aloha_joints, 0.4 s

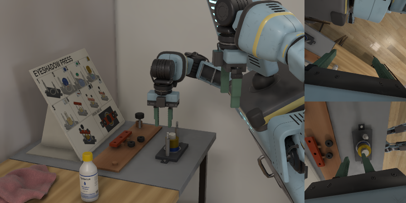R joints 133 56 -86 122 105 -99 -6, 417 -242 114, 0 0 -100, -96 29 0, 37. L joints 19 134 65 110 -30 107 -119, 283 231 370, 0 0 -100, 0 100 0, 110. Torso joints 369. Base. Camera 519 1249 693, -4 -95 -31, -100 4 -1
[0.323, 2.334, 1.137, 1.915, -0.522, 1.873, -2.076, 1.00, 2.317, 0.977, -1.497, 2.134, 1.825, -1.723, -0.098, 0.34, 0.369, 0.000, 0.000, 0.000]

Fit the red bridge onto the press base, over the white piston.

[0.322, 2.333, 1.136, 1.919, -0.522, 1.871, -2.075, 1.00, 2.250, 0.936, -1.527, 1.835, 1.710, -1.708, -0.302, 0.36, 0.370, 0.000, 0.000, 0.000]
